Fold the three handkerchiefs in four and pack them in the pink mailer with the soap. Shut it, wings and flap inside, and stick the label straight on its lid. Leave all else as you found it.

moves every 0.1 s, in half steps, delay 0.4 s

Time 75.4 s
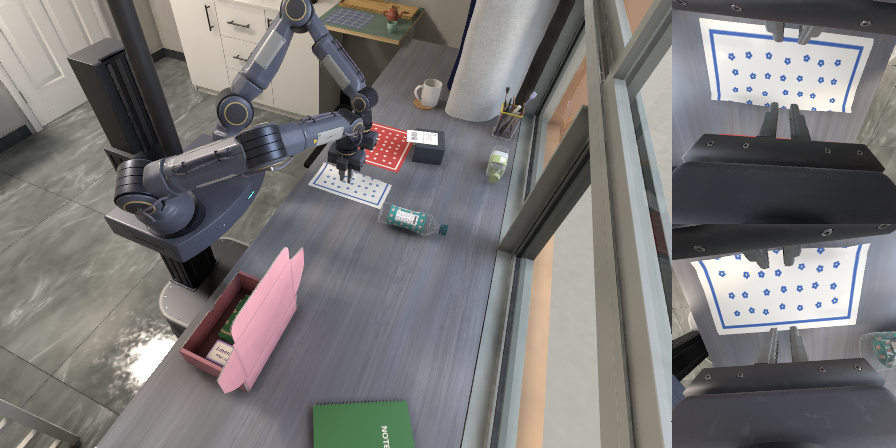C549 R518709480504599510591500459016e465629418 L527709501496599490409500541016e478602542

R505560501 L502560492
R504554500 L501554495
R500540500 L500540496
R499528498 L499526498
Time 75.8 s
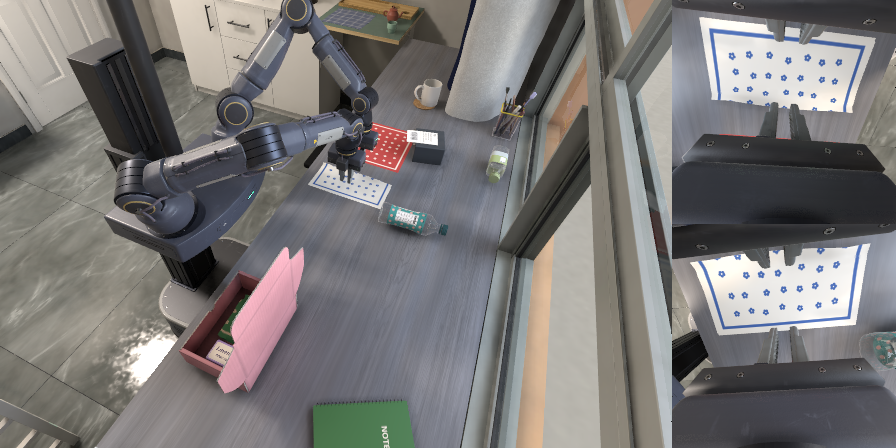C549 R518710480504599510591500459016e465630419 L528710501496599490409500541016e479604542

R497514499 L497512499
R497504499
hold
hold
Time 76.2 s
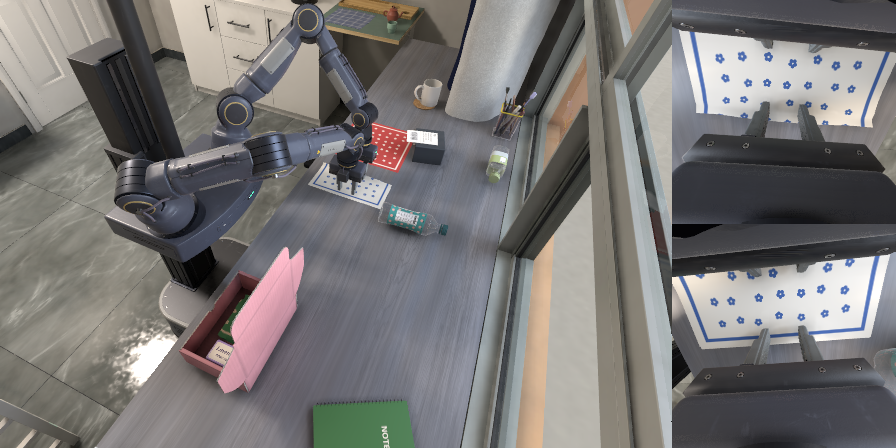C549 R519722481504599510591500459040e467636420 L528722500495599490409500541040e486610542

R497502499500500500490 L497504499500500500490
R497502499500500500490 L497504499500500500490
R497502499500498500490 L497504499500500500490
L497504499500500500490
R497502499500500500500 L496504500500500500490
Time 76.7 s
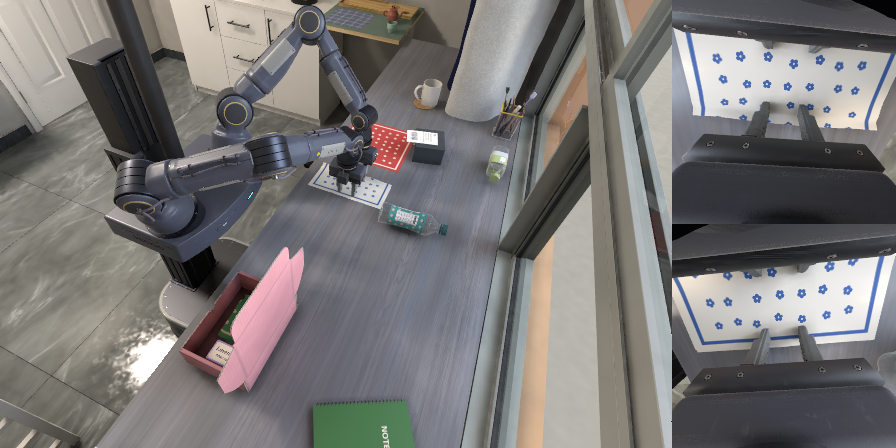C549 R519723481504599510591500459040e467637421 L528723500496599490409500541040e487611542

R497502499500500500490 L496504500498500501490
R497502499500500500490 L496504500498500501490
R497502499500500500490
R497502499500500500490
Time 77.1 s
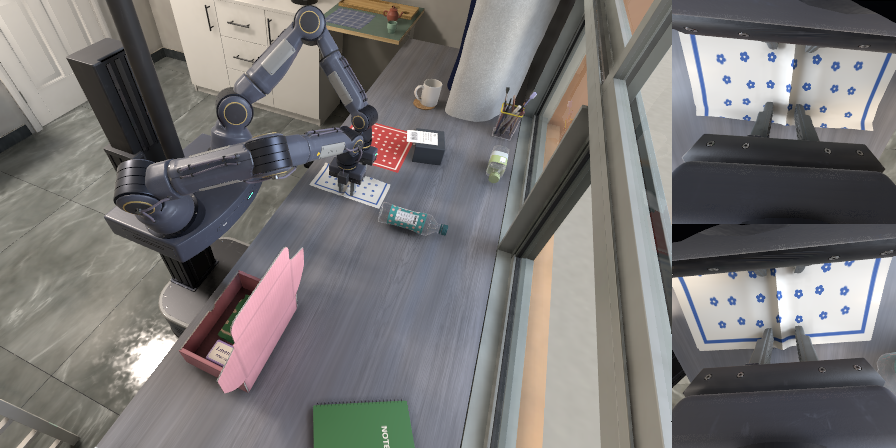C549 R519723481504599510591500459031e467637421 L528723500496599491409500541030e487611541

R497502499500500500490
R497502499500500500493 L497504499500500500490
R497502499500500500495 L497504499500500500490
L497504499500500500490
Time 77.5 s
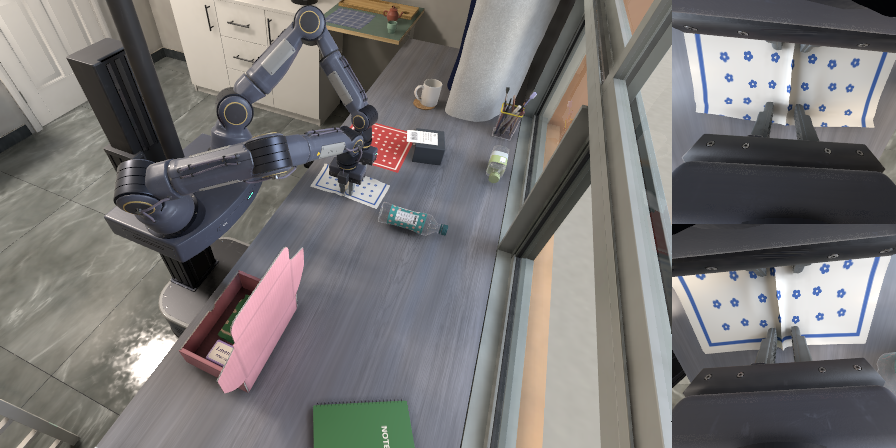C549 R520723481504599509591500459015e467637421 L528723500496599490409500541022e487611542

hold
hold
L496504500500500500495
L496504500500500500495
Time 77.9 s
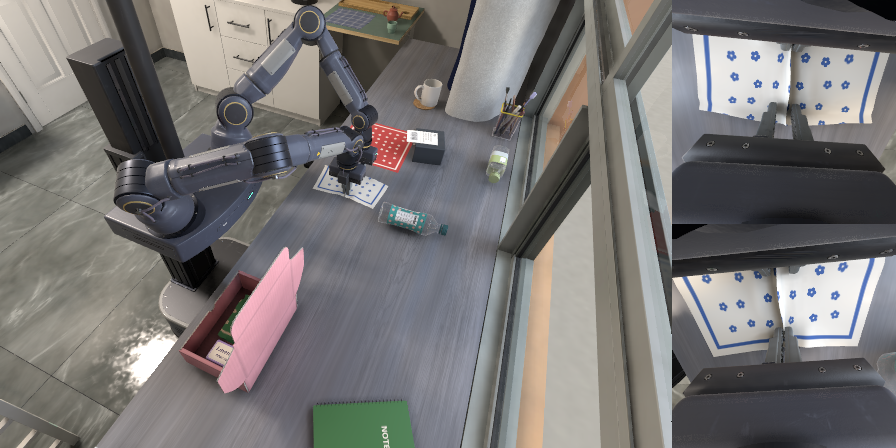C549 R520723481504599509591500459002e467637421 L528723500496599490409500541020e487611542

hold
hold
hold
hold
